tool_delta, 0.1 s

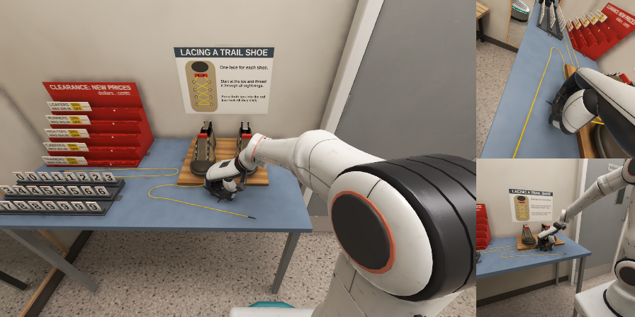R -66 590 484, -1 100 -1, -91 -1 41, 0, tips 24 57 155, 26 75 156, 9 62 105, -14 57 93, -30 56 84. Base. Camera 587, 0 63 78, 100 0 0

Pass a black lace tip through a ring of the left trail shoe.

R500499501500500500500t503520489i504481489m500500495r500500496l500501496 B500500500
